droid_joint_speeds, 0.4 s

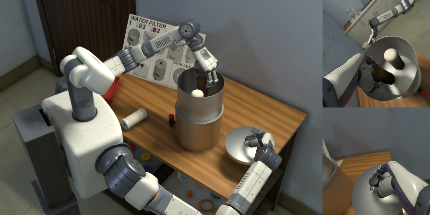R joints 39 37 -27 87 81 -58 26, 638 -164 133, -9 76 -64, 99 12 0, 27, tips 15 25 124, 24 68 125, 6 66 125, -10 43 56, -22 41 51. L joints 75 27 -44 83 88 -94 -28, 583 91 279, 0 0 -100, -19 98 0, 43, tips 14 -18 124, 24 -76 125, 6 -76 125, -10 -40 64, -21 -39 58. Torso joints 623. Camera -209 -939 1370, 36 63 -69, 86 -51 -2

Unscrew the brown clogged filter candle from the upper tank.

[0.00, 0.00, 0.00, 0.00, 0.00, 0.00, 0.00, 0.88, 0.000, 0.000, 0.000, 0.000, 0.000, 0.000, 0.000, 0.000, 0.000, 0.000, 0.000, 0.000, 0.000, 0.000, 0.000, 0.03, 0.15, -0.20, 0.54, -0.73, 0.11, 1.63, 0.71, -0.002, -0.003, 0.000, -0.001, 0.007, -0.001, 0.001, 0.006, 0.001, 0.000, 0.000, -0.008, 0.000, -0.001, -0.004, -0.001]
